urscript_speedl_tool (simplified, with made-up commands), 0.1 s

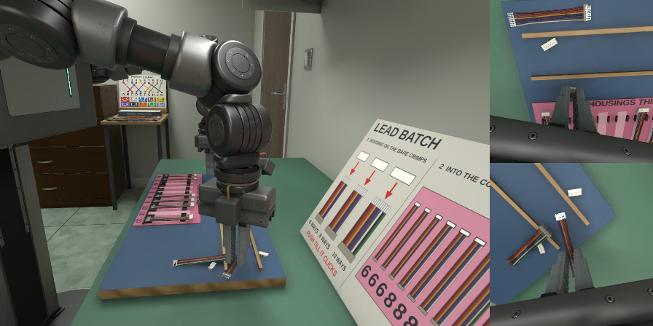R -7 276 407, 0 100 0, 93 0 -36, 9. L -102 282 871, 0 100 0, -15 0 -99, 7. Camera 339, 1 28 96, 100 -2 0

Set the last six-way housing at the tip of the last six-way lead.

right: speedl(in_tool([0.000, 0.000, 0.000, 0.00, 0.00, 0.00]), a=5)
right: rq_move(255)
left: speedl(in_tool([0.128, 0.234, 0.000, -0.01, -0.01, 1.48]), a=5)
left: rq_move(255)
